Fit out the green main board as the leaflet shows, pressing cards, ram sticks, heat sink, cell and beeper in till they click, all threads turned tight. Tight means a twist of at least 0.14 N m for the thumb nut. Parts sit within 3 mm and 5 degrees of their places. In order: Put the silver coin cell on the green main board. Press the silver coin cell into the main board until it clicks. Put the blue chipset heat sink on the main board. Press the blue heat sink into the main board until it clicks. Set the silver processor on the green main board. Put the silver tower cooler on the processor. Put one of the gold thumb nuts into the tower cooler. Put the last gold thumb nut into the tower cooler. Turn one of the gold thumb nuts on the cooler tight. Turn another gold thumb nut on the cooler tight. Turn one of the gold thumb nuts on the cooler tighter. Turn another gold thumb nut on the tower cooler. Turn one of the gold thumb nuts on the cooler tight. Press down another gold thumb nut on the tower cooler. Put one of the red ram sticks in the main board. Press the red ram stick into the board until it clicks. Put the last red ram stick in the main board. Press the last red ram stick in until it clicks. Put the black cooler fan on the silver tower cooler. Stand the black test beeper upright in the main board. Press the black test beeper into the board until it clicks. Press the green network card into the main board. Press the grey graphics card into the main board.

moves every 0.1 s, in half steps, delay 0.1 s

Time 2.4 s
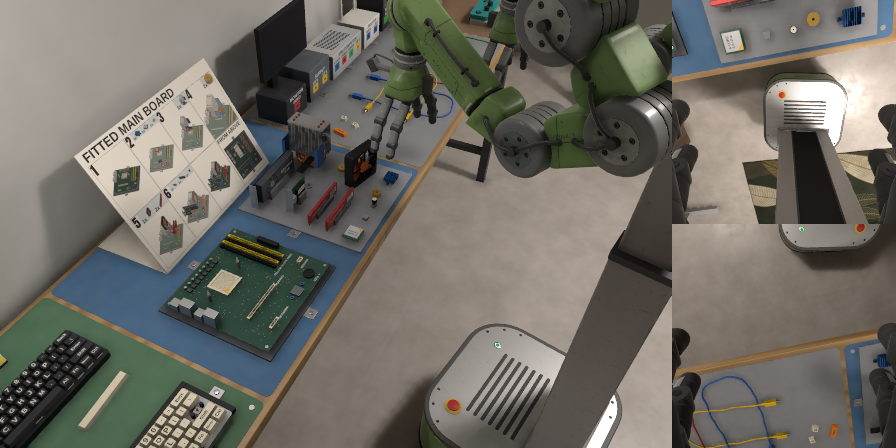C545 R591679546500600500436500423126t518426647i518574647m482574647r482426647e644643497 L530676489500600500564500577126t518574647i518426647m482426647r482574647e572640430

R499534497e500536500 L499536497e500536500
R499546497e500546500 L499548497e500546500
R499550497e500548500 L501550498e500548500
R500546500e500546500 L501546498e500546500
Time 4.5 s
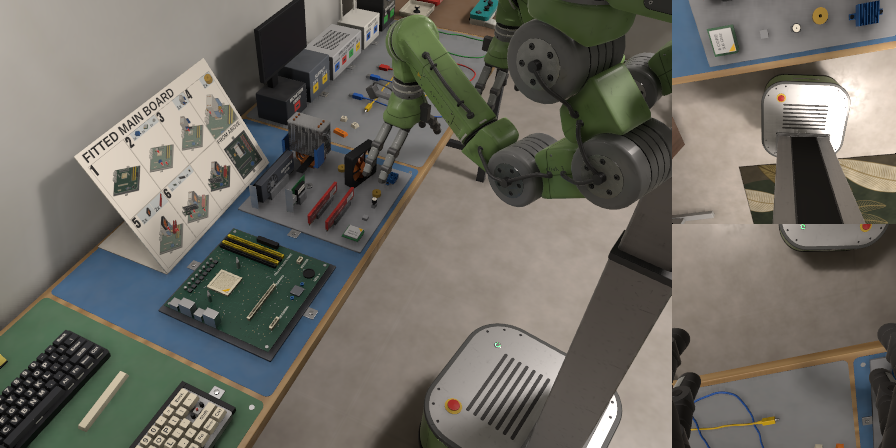C545 R590692547500600500437500422126t518426647i518574647m482574647r482426647e642657498 L530690488500600500560500580126t518600627i518399629m482399629r482601629e572654430

R468498538500486500500 L487512500500460500500
R456498554500482500500 L475514506500450500500
R446500567502478501500 L466516510500444500500
R439500573502476501500 L460518514500442500500e477518525
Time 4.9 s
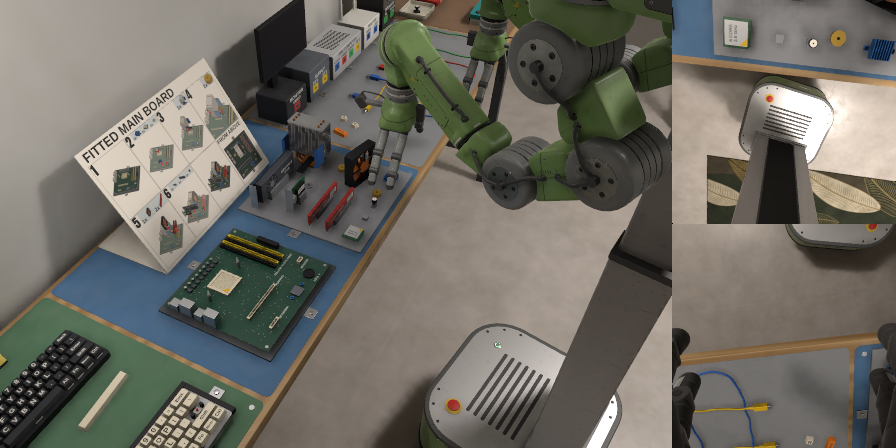C545 R581692558501600499448500415126t518426647i518574647m482574647r482426647e632656508 L525693489500600500529500596126t518600627i518399629m482399629r482601629e569658433

R439498573502474501500 L456520517500442500500e476510526
R447496565501478503500 L452520517502442501500e474504527
R458496551501482503500 L451520519501442503500e472500526
R472498535504486502500 L449520518499440502500e469500527
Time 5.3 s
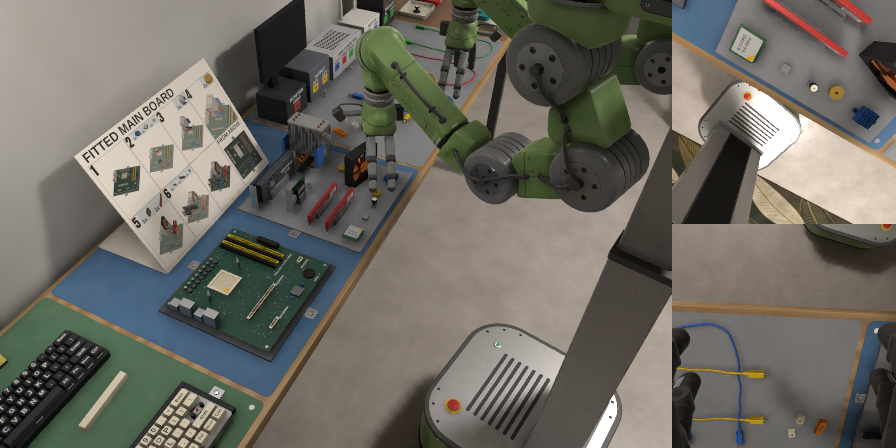C545 R569692572501600499462499407126t518426647i518574647m482574647r482426647e620654520 L514698493501600500486500599126t518600627i518399629m482399629r482601629e563659439

R483498523504492502500 L448522520502440501500
R490498511502496501500 L448522522502442501500
L448522522501442503500
L446524521503442504500
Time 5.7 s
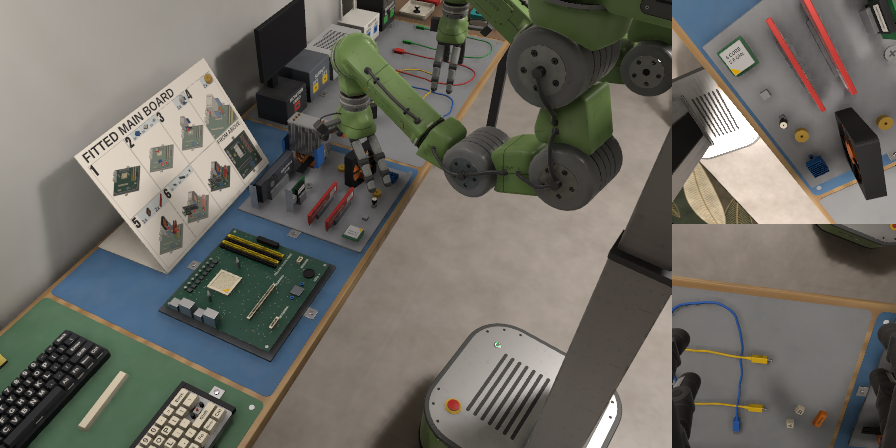C545 R566692575500600500466500406126t518426647i518574647m482574647r482426647e617654523 L501704499500600500440500580126t518600627i518399629m482399629r482601629e555662446

L446524521504444506500
L448522522506444512500
L449522522507444517500
L452524521508446520500
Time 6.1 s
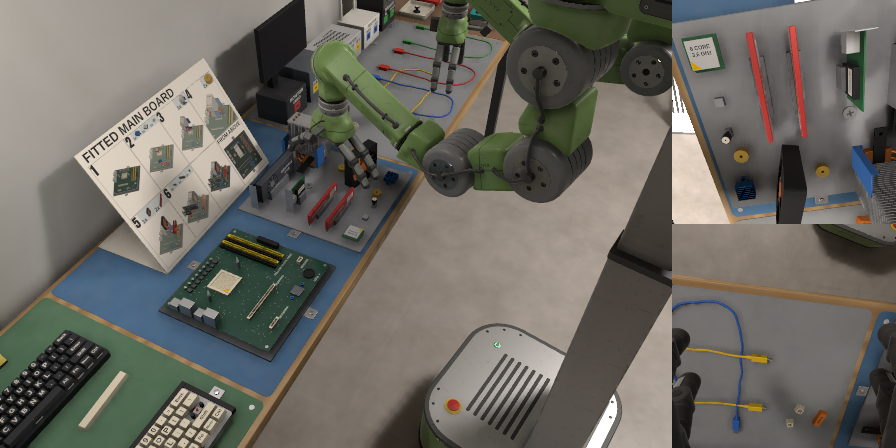C545 R566692575500600500466500406126t518426647i518574647m482574647r482426647e617654523 L491709503493600502415493553126t518601627i518399629m482399629r482601629e549667451

L452526521507446523500
L451526523504446524500
L453526524501446525500
L455526525499448526500
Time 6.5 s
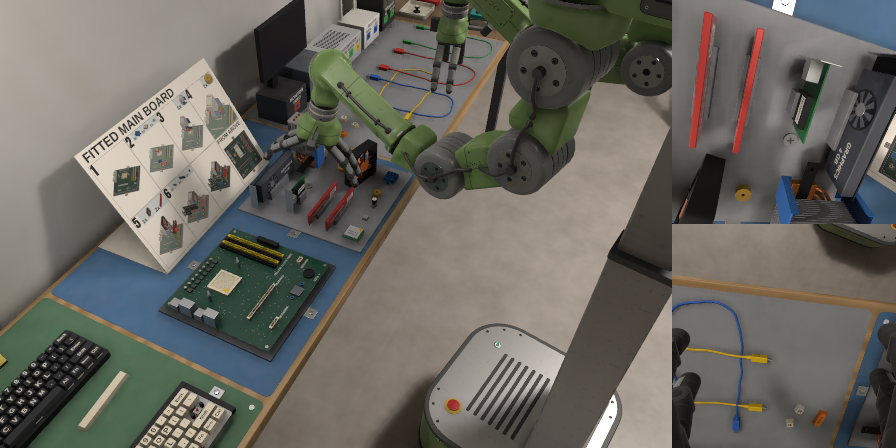C545 R566692575500600500466500406126t518426647i518574647m482574647r482426647e617654523 L479714508477597498404478515126t518601627i518399629m482399629r482601629e546671456

L455528525497448525500
L455528525495448524500
L453530524493446523500
L452532526490450522500
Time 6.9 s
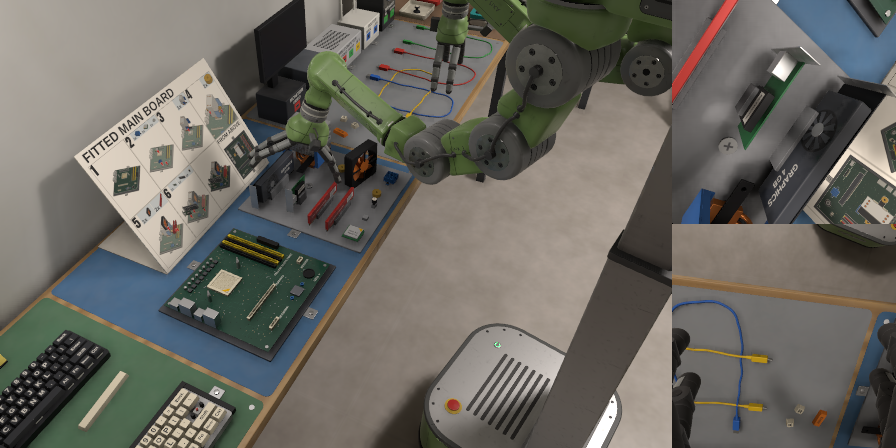C545 R566692575500600500466500406126t518426647i518574647m482574647r482426647e618654523 L467722514464591480412460474126t518601627i518399629m482399629r482601629e541667466

L454534527489456519500
L466528521493468514500
L475520515496480509500e461428554
L488510506497490505500
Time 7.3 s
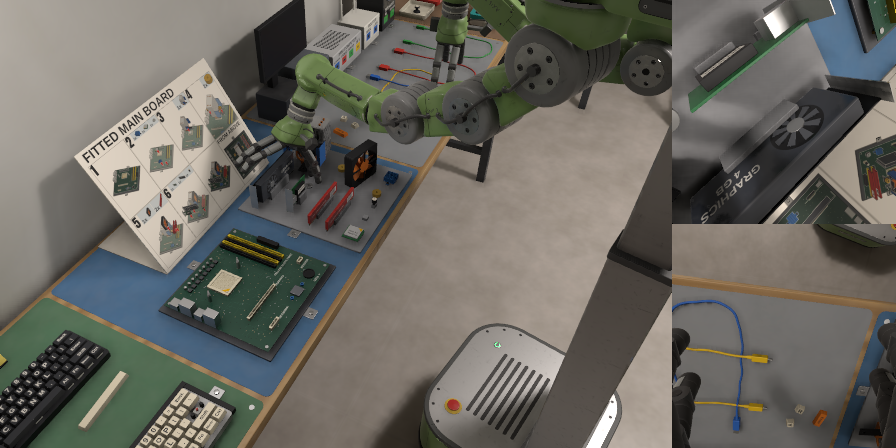C545 R566692575500600500466500406126t518426647i518574647m482574647r482426647e618654523 L459726519463587467423451459126t518601627i518399629m482397628r482601629e531653480

hold
L503508495499500502500
hold
L503506495
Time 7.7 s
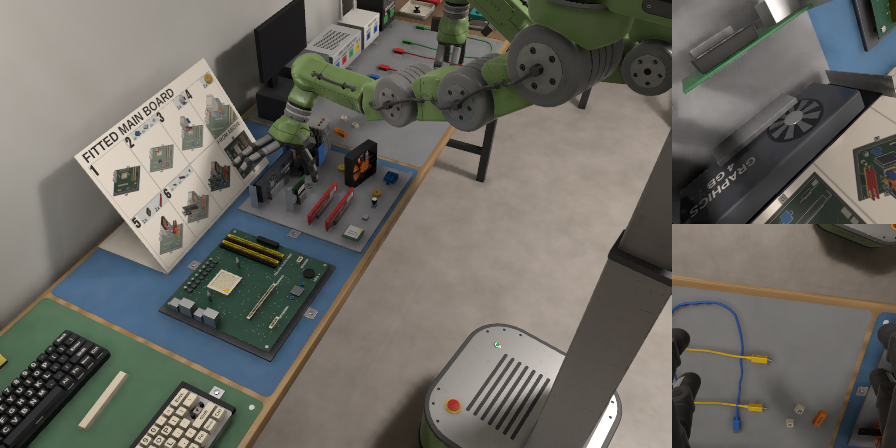C545 R566692575500600500466500406126t518426647i518574647m482574647r482426647e617654523 L459727518463587467423452458126t518601627i518399629m482398628r482601629e529651481

hold
hold
hold
hold
L504500491
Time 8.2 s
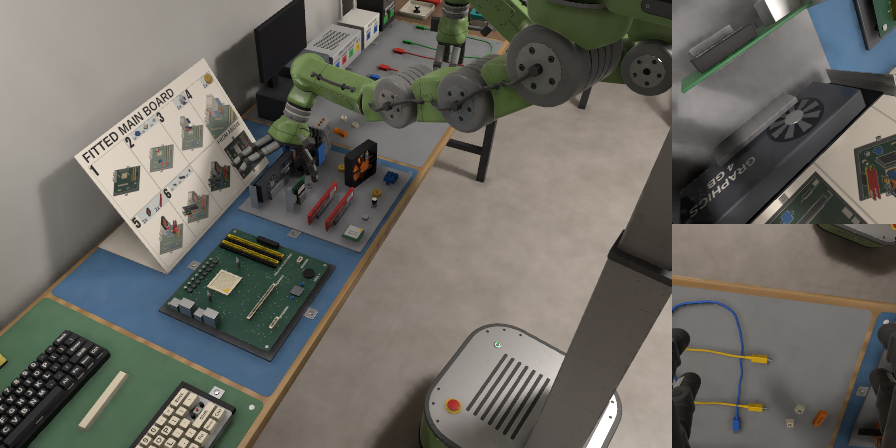C545 R566692575500600500466500406126t518426647i518574647m482574647r482426647e617654523 L459727519463587468423452459126t518601627i518399629m482398629r482601629e530651481

R499500497 L504494487
L502484477
R502498496 L502474468
L506474461496500503500
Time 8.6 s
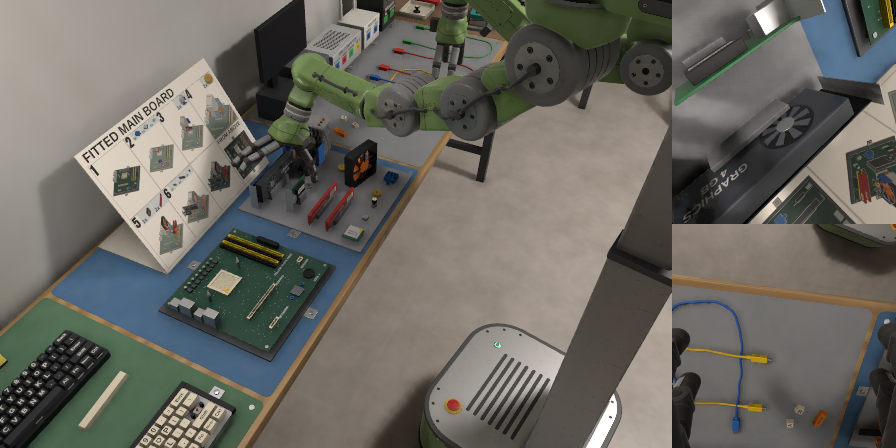C545 R566692575500600500466500406126t518426647i518574647m482574647r482426647e618654523 L459723514462586467423451459126t518601627i518399629m482399629r482601629e532656477

L509478458496498503500
L508486464496498503500
L506494474
hold
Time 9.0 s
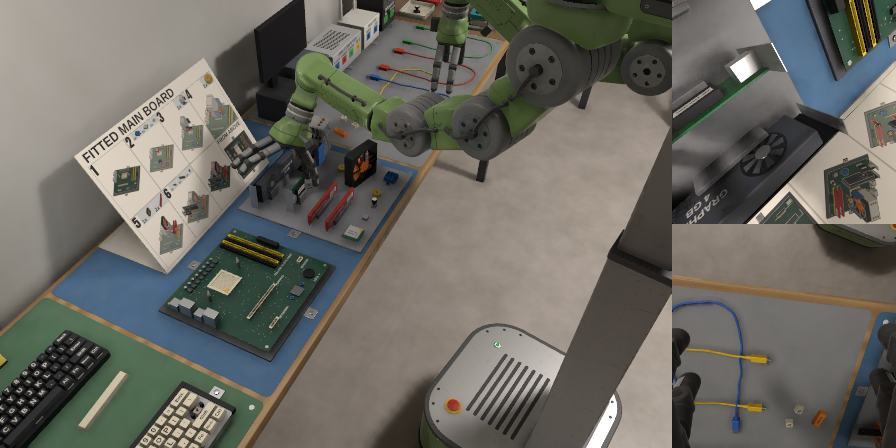C545 R566692575500600500466500406126t518426647i518574647m482574647r482426647e618654523 L461721507461585465424449459126t518601627i518399629m482399629r482601629e536661471

L503500495
hold
hold
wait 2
L502496496
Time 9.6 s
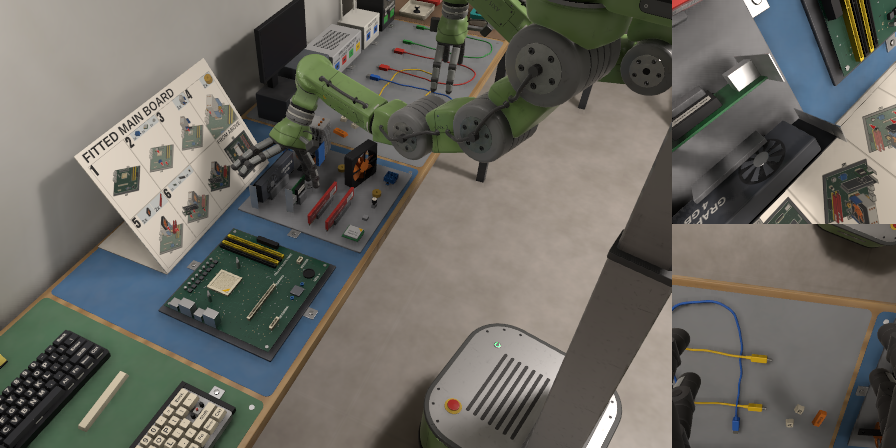C545 R566692575500600500466500406126t518426647i518574647m482574647r482426647e618654523 L461721507461585465424449459126t518601627i518399629m482399629r482601629e536661471

hold
hold
hold
L500510500
L499522502503500499500
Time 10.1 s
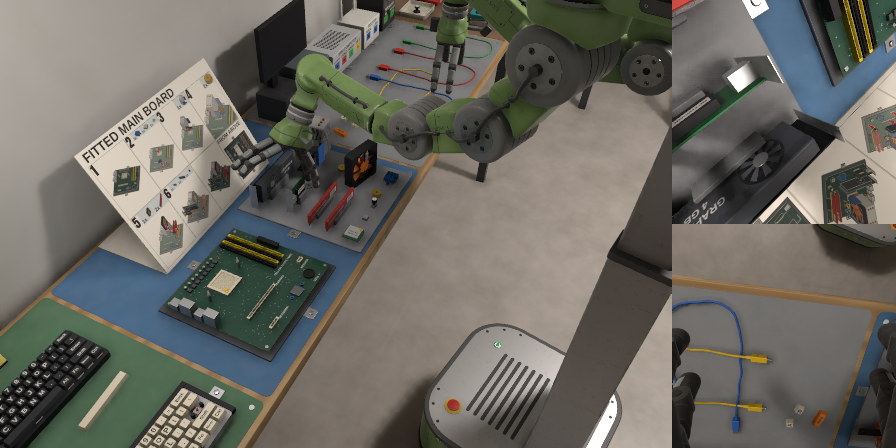C545 R566692575500600500466500406126t518426647i518574647m482574647r482426647e618654523 L461721507461585465425449459126t518601627i518399629m482399629r482601629e536662471

L502524501
L503520499
L505510504500510500500
L509506509500518500500
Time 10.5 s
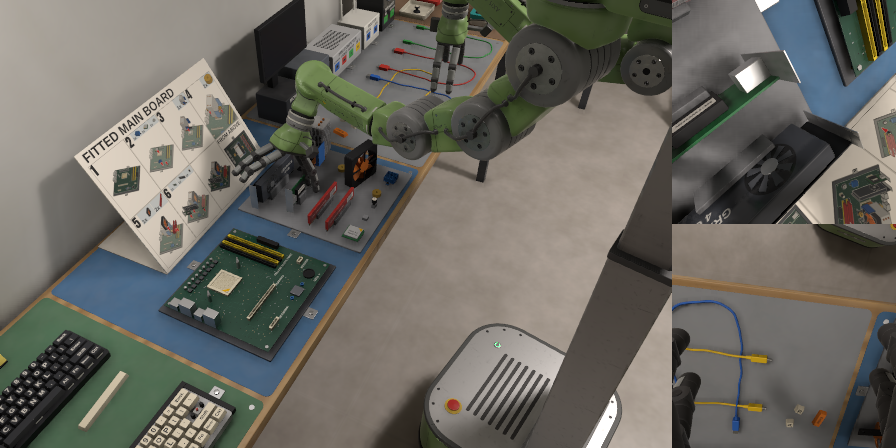C545 R566692575500600500466500406126t518426647i518574647m482574647r482426647e618654523 L461725508461586467423450460126t518601627i518399629m482399629r482601629e536662471

L516506508500518500500m500499499
L522502504499514502500
L517492501497508501500
L507480499m500498499
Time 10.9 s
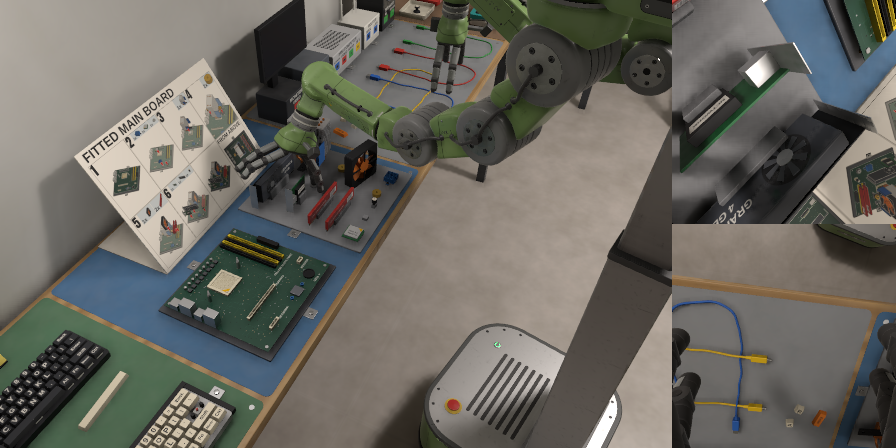C545 R566692575500600500466500406126t518426647i518574647m482574647r482426647e618654523 L464725510459586471419451468126t518601627i518399629m482399629r482601629e539665469

L500468500
L503466499m500499500
L504476497m500501500
Lm500501501
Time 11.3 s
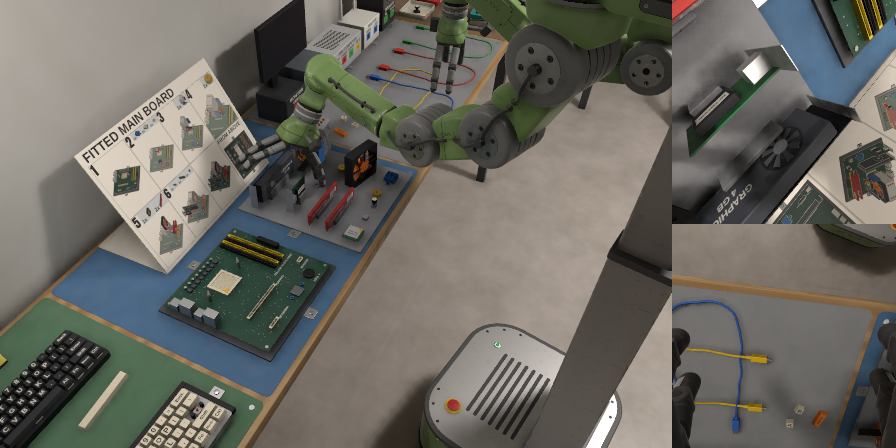C545 R566692575500600500466500406126t518426647i518574647m482574647r482426647e618654523 L464719510458586471419450469126t518601627i518399629m482396628r482601629e540664469

Lm500501500
hold
L501500498500498500500
L504510491504488495500
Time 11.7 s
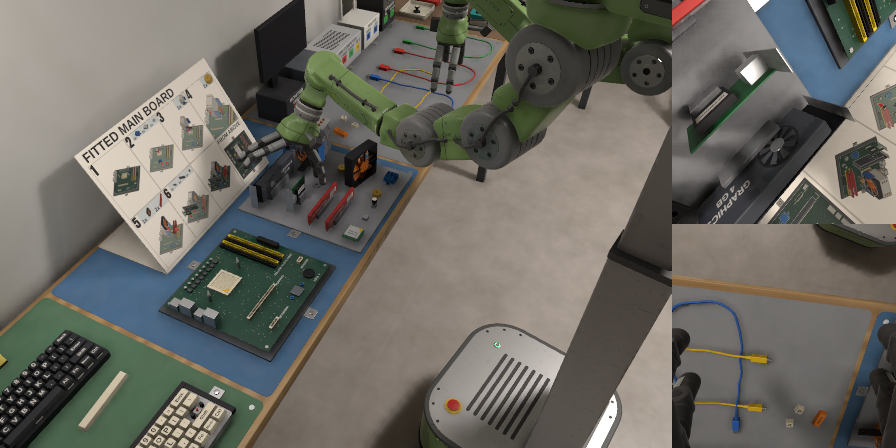C545 R566692575500600500466500406126t518426647i518574647m482574647r482426647e618654523 L464719510459586470420450467126t518601627i518399629m482399629r482601629e539664469

L509520482507476490500
L512528475509466486500
L516532472510462485500
L514532476509466486500
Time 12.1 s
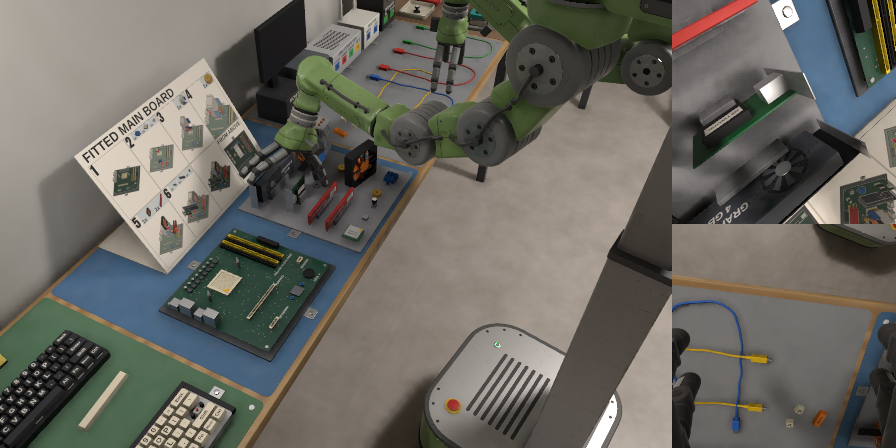C545 R566692575500600500466500406126t518426647i518574647m482574647r482426647e618654523 L467725506473591468425459448126t518601627i518399629m482399629r482601629e536663469

L512528484508476493500
L510518494504488495500
L509510504501496498500
L511504519
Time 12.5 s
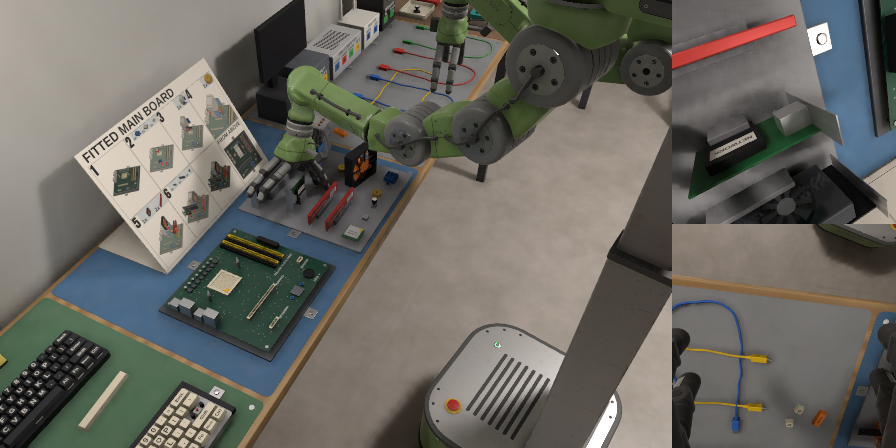C545 R566692575500600500466500406126t518426647i518574647m482574647r482426647e618654523 L469729504481593469430465438126t518601627i518399629m482398629r482601629e534663469

L515502525m500499499
L509492518
L504480506
L503468499
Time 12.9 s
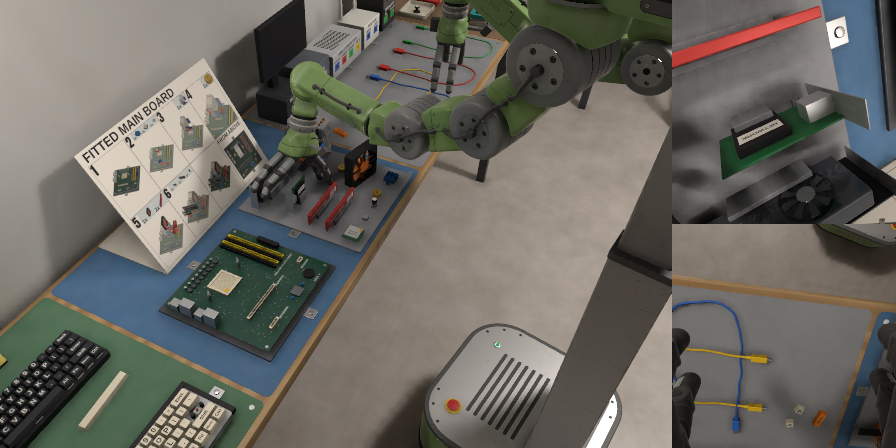C545 R566692575500600500466500406126t518426647i518574647m482574647r482426647e618654523 L470728508481593468430465438126t518601627i518399629m482399629r482601629e534661471

L504464497
L502474496
hold
hold
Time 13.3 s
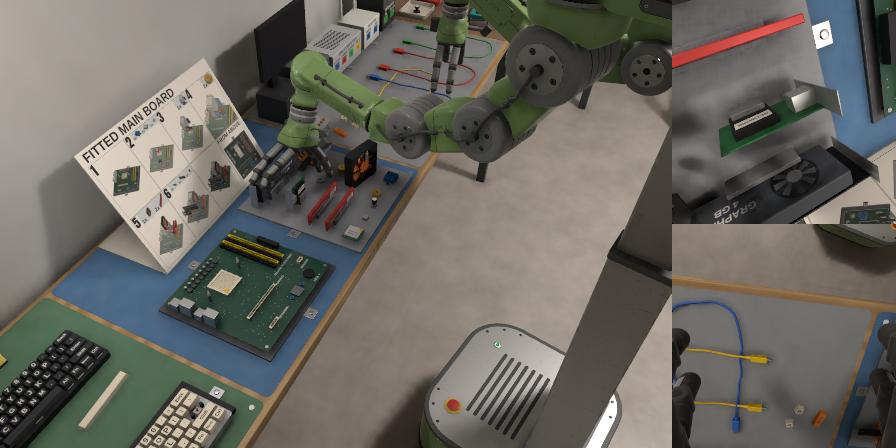C545 R566692575500600500466500406126t518426647i518574647m482574647r482426647e618654523 L470723508481593468430464438126t518601627i518399629m482399629r482601629e535661471

hold
hold
Lm500499500
Lt500497504i500503503m500503503r500497503
Lt500489510i500512509m500513510r500488509
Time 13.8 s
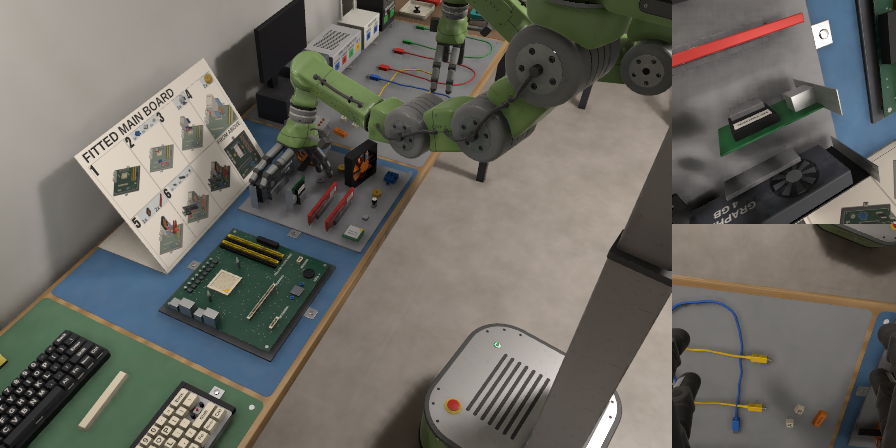C545 R566692575500600500466500406126t518426647i518574647m482574647r482426647e618654523 L470723508481593468430464438126t518600628i518399629m482398629r482601629e534661471

Lt500479516i500521515m500522515r500479515
Lt500477515i500524514m500524514r500476514
Lt500483510i500518510m500518510r500482510
Lm500510505
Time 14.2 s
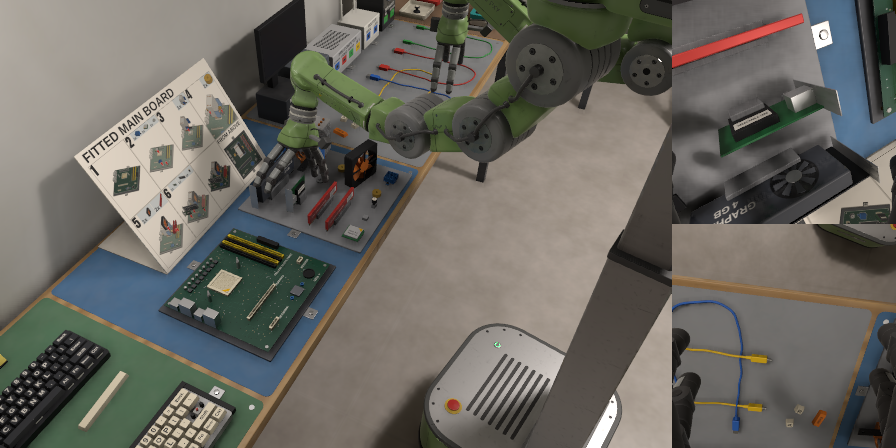C545 R566692575500600500466500406126t518426647i518574647m482574647r482426647e618654523 L470723508481593468430464438126t518579644i518420644m482420644r482580644e534661471

hold
hold
L503496499i500502500m500502500r500498500
L503492499t500498500i500503500m500503500r500497500
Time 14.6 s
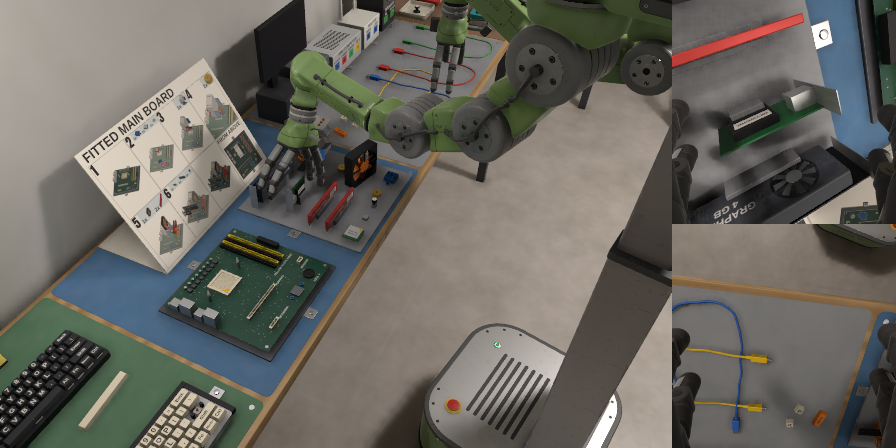C545 R566692575500600500466500406126t518426647i518574647m482574647r482426647e618654523 L470723508481593468430464438126t518573647i518426647m482426647r482574647e534660471

L503488499503500499500t500496501i500506502m500507502r500494502
L503484499t500485504i500522505m500522505r500478505
L503480499503500499500t500497500i500503500m500503500r500497500
L503478499504500497500t500491502i500515503m500514503r500485503
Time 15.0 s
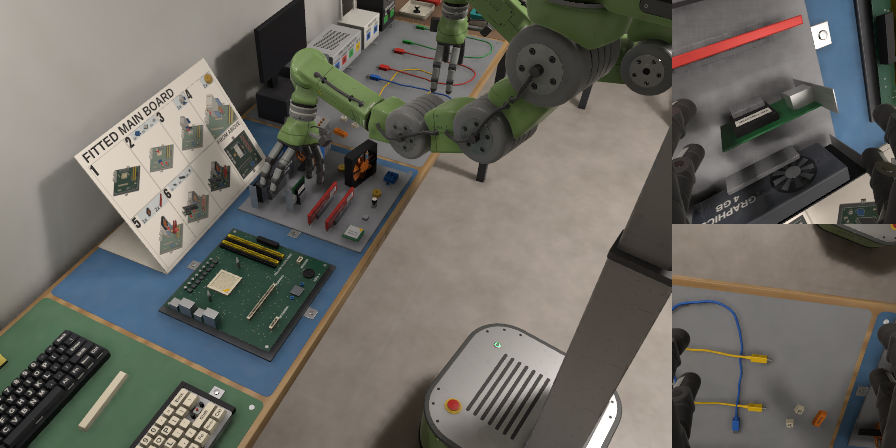C545 R566692575500600500466500406126t518426647i518574647m482574647r482426647e618654523 L471720509481593470430466438107t518563649i518441650m482441650r482559650e535660470

L504480500504502497500t500506497i500491496m500491496r500509496
L504482502505502498500t500501498i500497497m500497497r500503497
L505484503505500498500t500500498
L505484503504500497500t500494499i500501498m500501498r500499498
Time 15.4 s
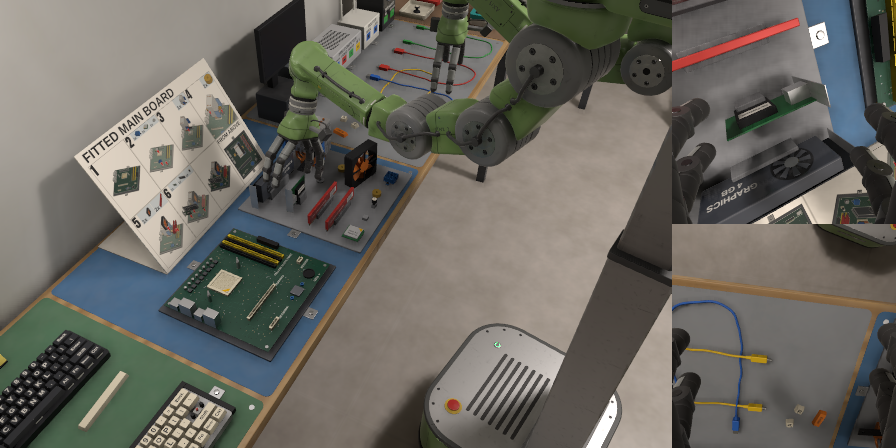C545 R566692575500600500466500406126t518426647i518574647m482574647r482426647e618654523 L471716509483595473429469437113t518565647i518436647m482436647r482564647e535660469

L508486502504500497500i500504500m500504500r500496500
L507486503504502497500t500489501i500515502m500515502r500485502
L509488504504502495500t500473500i500538500m500538500r500462500
L509488504506500496500t500499500i500502500m500502500r500498500
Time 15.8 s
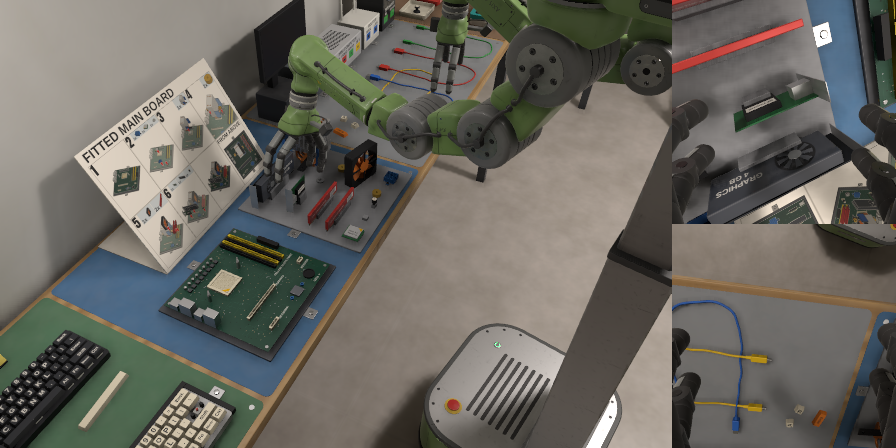C545 R566692575500600500466500406126t518426647i518574647m482574647r482426647e618654523 L473714510484596475428472437095t518556647i518445648m482445648r482555648e535659469

L509490504505500498500t500506499i500494498m500495498r500506498
L511492505504500497500t500511499i500487498m500487498r500513498
L511494505504502497500t500500499
L510492507504502497500t500491500i500512500m500512500r500488500
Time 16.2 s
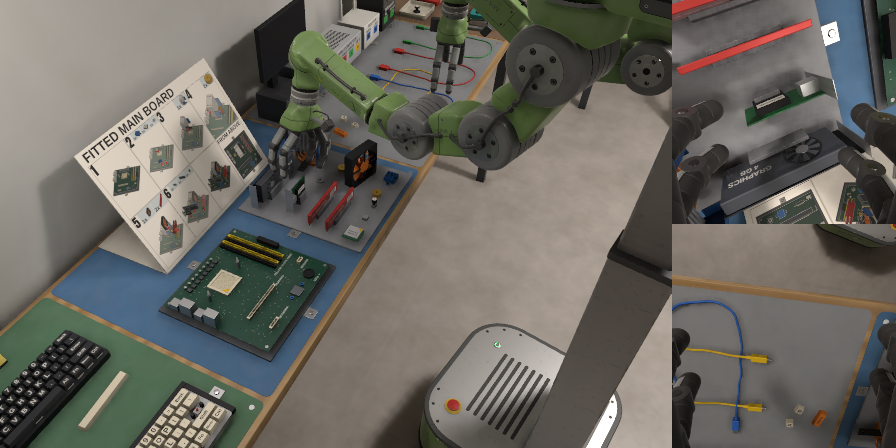C545 R566692575500600500466500406126t518426647i518574647m482574647r482426647e618654523 L475712512486597479427476436090t518554647i518448647m482448647r482552647e536660469

L512494508505500498500t500475499i500534496m500534496r500466496
L512494508505500498500t500494500i500503500m500503500r500497500
L511496505504502497500t500497500i500503500m500503500r500497500
L510496507504502497500t500497499i500504499m500504499r500496499
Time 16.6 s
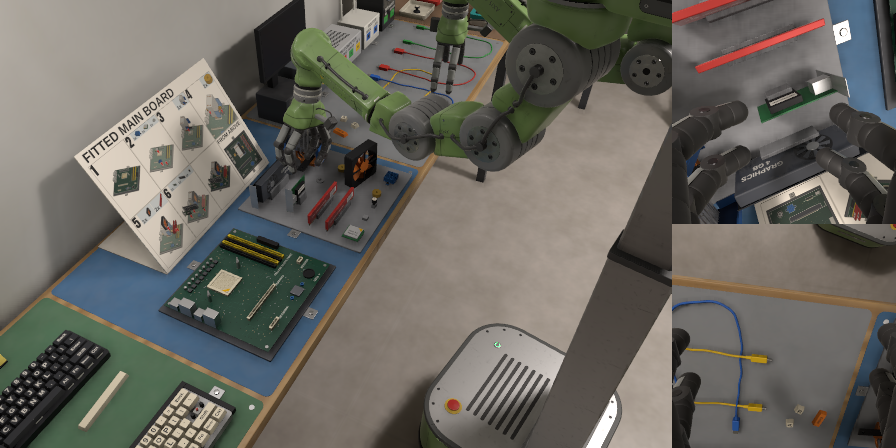C545 R566692575500600500466500406126t518426647i518574647m482574647r482426647e618654523 L477711514488598482426479436058t518540647i518465646m482466646r482535646e536660468

L512498508504502495500t500503499i500495498m500495498r500505498
L512500508504500495500t500497499i500501499m500501499r500499499
L512500508505500498500t500487497i500515496m500515496r500485496
L512500508505502498500t500498494i500499493m500499493r500501493
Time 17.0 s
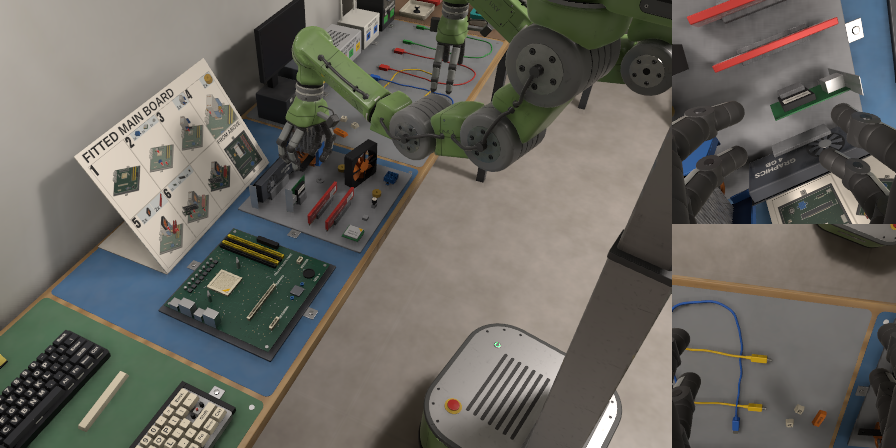C545 R566692575500600500466500406126t518426647i518574647m482574647r482426647e618654523 L479711516490598486425483436055t518537646i518466645m482466645r482534645e537660468

L513500506505502498500t500501493i500496493r500504493
L513502506504502497500t500505494i500491494m500491494r500509494
L512504508504500497500t500500495i500498494m500498494r500502494
L512504508504500495500t500499496i500503493m500502493r500497493
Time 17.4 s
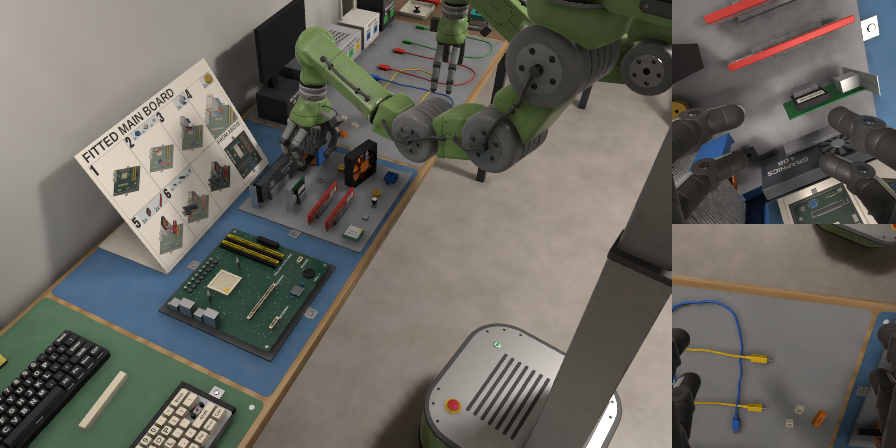C545 R566692575500600500466500406126t518426647i518574647m482574647r482426647e618654523 L481712518492599488424486437056t518537638i518464637m482465638r482536637e538661468

L512504508506502496500t500499497i500504494m500504494r500496494
L510504507505502498500t500497495i500504496m500504496r500496496
L512504508505502498500i500504499m500504499r500497499
L510504507504500497500t500495497i500504500m500504500r500496500
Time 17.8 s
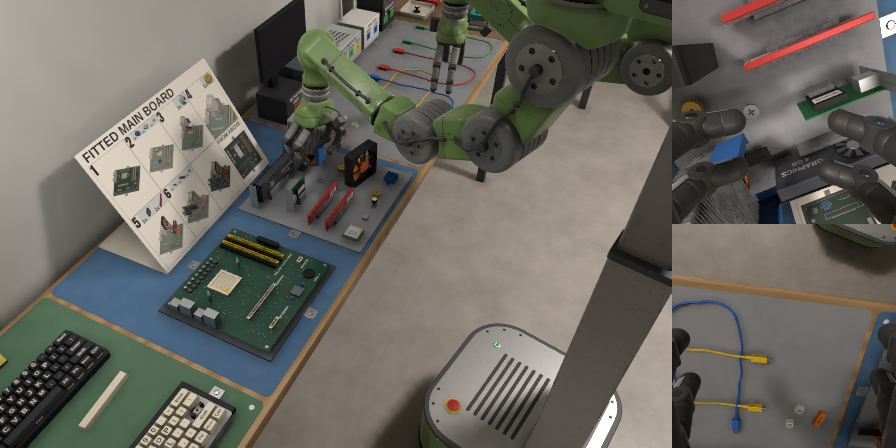C545 R566692575500600500466500406126t518426647i518574647m482574647r482426647e618654523 L484713521494600492423491437047t518533632i518470631m482470631r482530631e538662468

L511506505504500495500i500504500m500505500r500495500
L511508505504502495500t500494499i500505500m500505500r500495500
L509508504505502498500t500499500i500504499m500504499r500496499
L508508506505502498500t500492496i500515494m500515494r500485494
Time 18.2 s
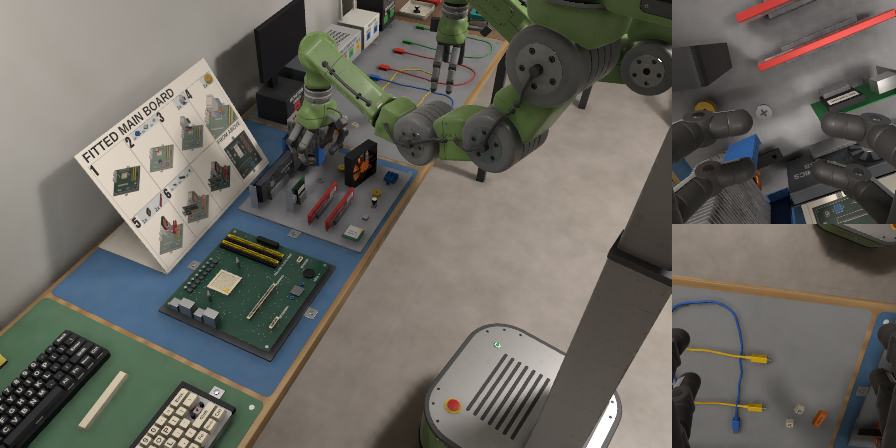C545 R566692575500600500466500406126t518426647i518574647m482574647r482426647e618654523 L486715522497600495422494437038t518528631i518474631m482474631r482526631e539663467

L509510504504500497500t500498500i500502500m500502500r500498500
L509512504504500497500t500496500i500502501m500502501r500498501
L509526504505502498500t500498502i500498503
L508540506505502498500t500496501m500500501r500500501
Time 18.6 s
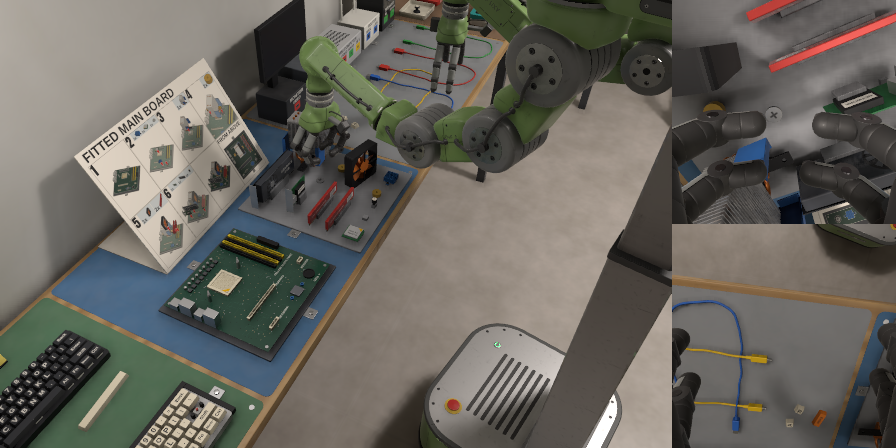C545 R566692575500600500466500406126t518426647i518574647m482574647r482426647e618654523 L487719524498600498422498438028t518524630i518479630m482479630r482521630e539665467

L507552503504500497500t500498499i500504499m500504499r500496499
L504556502t500494497i500510496m500510496r500490496
L503548499t500499500i500499500m500499500r500500501
L503532499i500497501m500497501r500503501
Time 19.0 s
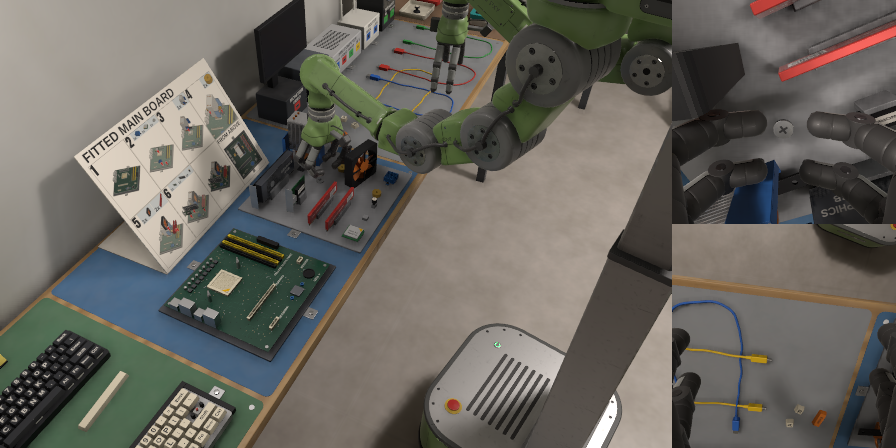C545 R566692575500600500466500406126t518426647i518574647m482574647r482426647e618654523 L488729525500600499422500438018t518519629i518485629m482485629r482515628e539667467

L504516497
hold
hold
L502504496502502501500
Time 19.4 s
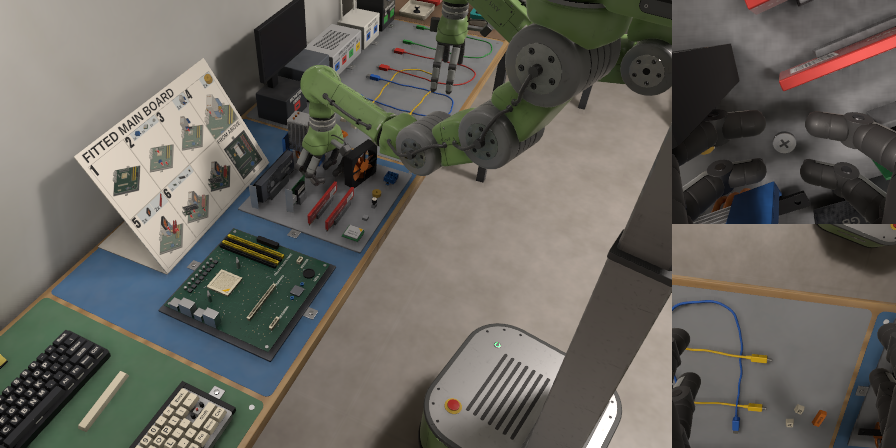C545 R566692575500600500466500406126t518426647i518574647m482574647r482426647e618654523 L488732525500600500422500438024t518520631i518480630m482480630r482520630e540667466

L500512496
L500522496
L501526498
L501522498
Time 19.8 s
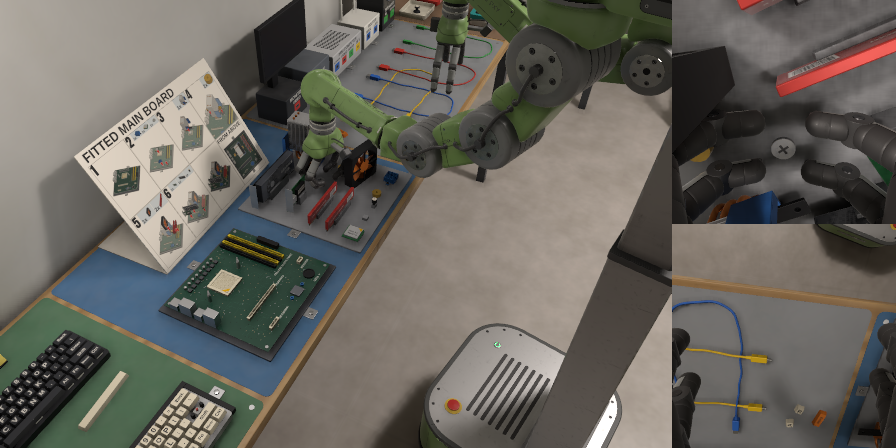C545 R566692575500600500466500406126t518426647i518574647m482574647r482426647e618654523 L488736524500600500421500439024t518520631i518480630m482480630r482520630e540668466

L501512498
L501504498
hold
hold
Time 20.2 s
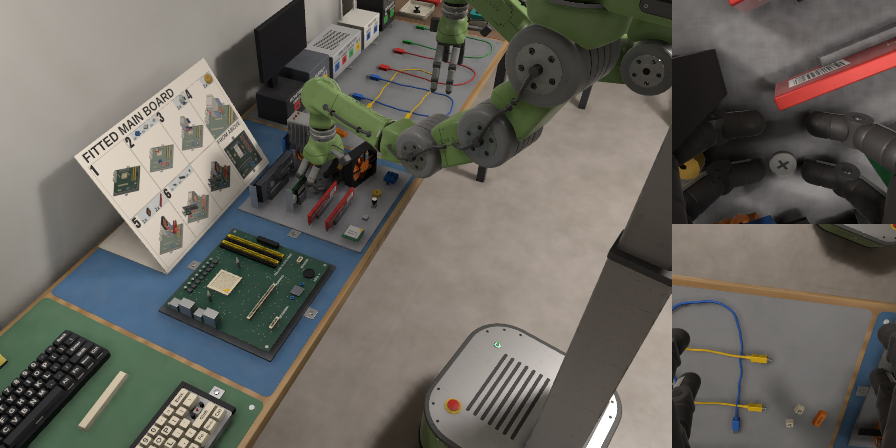C545 R566692575500600500466500406126t518426647i518574647m482574647r482426647e618654523 L488739524499600500421500439024t518520631i518480630m482480630r482520630e540668466

Lt500496500i500502500m500502500r500498500
Lt500494500i500505500m500505500r500495500
Lt500494500
Lt500496500i500505500m500505500r500495500
Lt500497500i500505500m500505500r500495500
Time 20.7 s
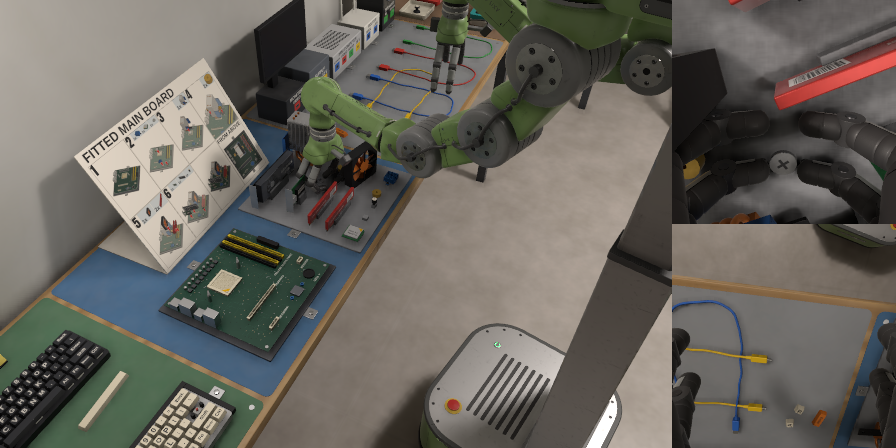C545 R566692575500600500466500406126t518426647i518574647m482574647r482426647e618654523 L488739524499600500421500439014t518515631i518484630m482484630r482516630e540668466

Li500505500m500502500r500498500
Lt500497500i500505500m500499500r500500499
Lt500497500i500505501r500500499
Lt500496500i500505501
